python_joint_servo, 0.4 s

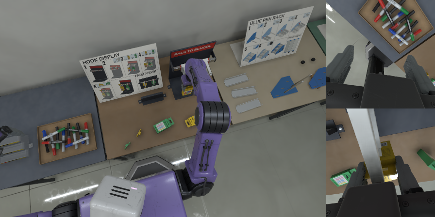R joints 147 11 -13 96 12 -58 1, 513 -383 1004, 0 0 -100, 0 -100 0, 52. L joints 171 78 36 103 -13 -146 115, 402 439 1181, 0 0 -100, 57 -82 0, 94. Torso joints 766. Base. Camera 154 -134 1919, 29 -8 -95, -27 -96 0
right.servo_j([2.571, 0.199, -0.224, 1.668, 0.216, -1.019, 0.016])
right.gripper.move(0.052)
left.servo_j([2.979, 1.358, 0.624, 1.798, -0.219, -2.548, 2.009])
left.gripper.move(0.094)
torso.move(0.766)
base.move(0.000, 0.000, 0.000)

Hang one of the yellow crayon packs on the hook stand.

right.servo_j([2.489, 0.204, -0.196, 1.536, 0.243, -1.082, 0.045])
right.gripper.move(0.043)
